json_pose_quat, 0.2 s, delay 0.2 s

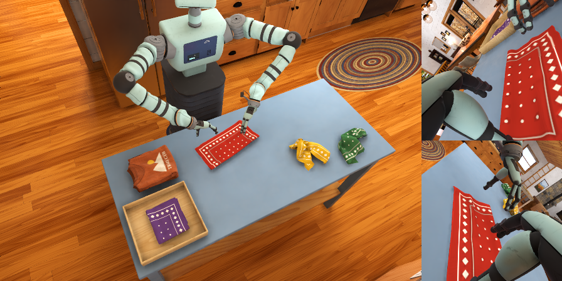R 440 -123 925, 10 20 -97, 33 91 23, 81, tips 13 -10 103, 18 86 105, 3 88 105. L 485 80 925, 17 -14 -97, -67 71 -22, 81, tips 12 9 104, 18 -89 104, 3 -88 105. Base. Camera 1203 -503 2098, -50 27 -82, 43 90 3
{"right": {"position": [0.440, -0.123, 0.925], "rotation": [0.032, 0.175, 0.978, 0.111], "gripper": 0.081, "thumb": [0.013, -0.010, 0.103], "index": [0.018, 0.086, 0.105], "middle": [0.003, 0.088, 0.105]}, "left": {"position": [0.485, 0.080, 0.925], "rotation": [0.054, -0.367, 0.923, -0.100], "gripper": 0.081, "thumb": [0.012, 0.009, 0.104], "index": [0.018, -0.089, 0.104], "middle": [0.003, -0.088, 0.105]}, "base": [0.000, 0.000, 0.000]}

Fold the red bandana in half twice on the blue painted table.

{"right": {"position": [0.442, -0.095, 0.913], "rotation": [0.020, 0.070, 0.995, 0.072], "thumb": [0.012, -0.010, 0.104], "index": [0.018, 0.088, 0.105]}, "left": {"position": [0.506, 0.053, 0.913], "rotation": [0.036, -0.282, 0.956, -0.066], "thumb": [0.012, 0.010, 0.104], "index": [0.018, -0.089, 0.105]}}
